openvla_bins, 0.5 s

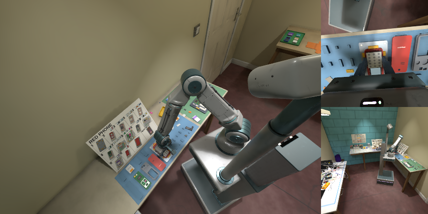R 26 302 973, 9 61 78, -65 64 -42, 43. Base. Camera 985, -8 -61 -79

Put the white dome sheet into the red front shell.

128 128 128 128 128 128 135 128 128 128
